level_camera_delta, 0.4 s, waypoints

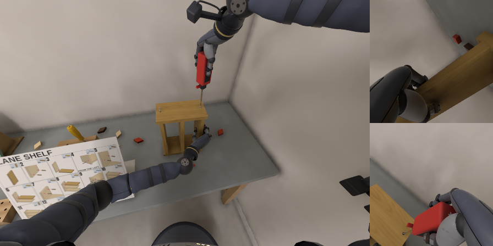R 66 213 456, -2 100 -1, -35 0 94, 35, tips 8 24 123, 23 71 125, 6 75 125, -13 64 121, -28 68 109. L 73 529 450, -15 -1 99, -99 -1 -15, 10, tips 15 -33 124, 21 -58 126, 5 -58 126, -13 -58 122, -28 -58 109. Base. Head 0 47. Camera 671, 0 73 68, 100 0 0

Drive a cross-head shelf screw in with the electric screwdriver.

R501513501498501499485t516553469i497467487m499478493r501497499l500500500 L500500500500500499490t502467485i499517493m500508496r501505498l501504499 B500500500
